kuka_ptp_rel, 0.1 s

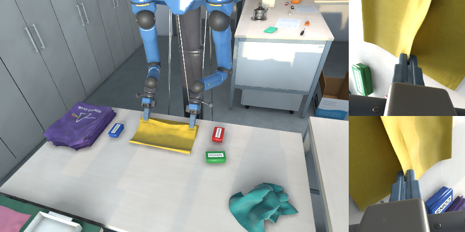R joints -20 -22 127 -14 -67 -68, 423 -142 849, 64 0 -77, 77 0 64, 2. L joints -20 -22 127 -14 -68 -68, 422 142 848, 64 0 -77, -77 -1 -64, 2. Torso joints 661. Base. Camera 1349 424 1713, -72 -30 -63, -32 94 -8

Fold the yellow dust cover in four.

R: GRIP(0.0)
L: PTP_REL {A1 -0.06, A2 -0.08, A3 -0.10, A4 -0.09, A5 0.25, A6 0.09}
L: GRIP(0.0)
